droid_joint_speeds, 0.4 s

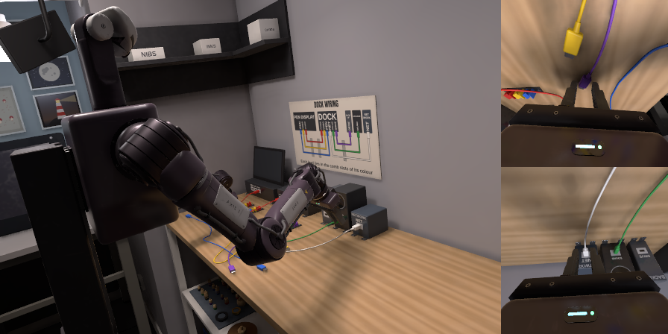R joints 34 3 -32 74 -14 -75 47, 664 -46 95, 51 -2 -86, 3 100 0, 21. L joints 5 21 9 90 -10 -90 78, 491 459 27, 9 36 -93, -98 22 0, 28. Torso joints 830. Base. Camera -85 -836 554, 48 85 -22, 84 -52 -15

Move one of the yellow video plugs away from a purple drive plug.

[0.00, 0.00, 0.00, 0.00, 0.00, 0.00, 0.00, 0.81, -0.05, -0.05, -0.05, 0.33, -0.08, -0.16, -0.12, 0.72, 0.000, 0.000, 0.000, 0.000]
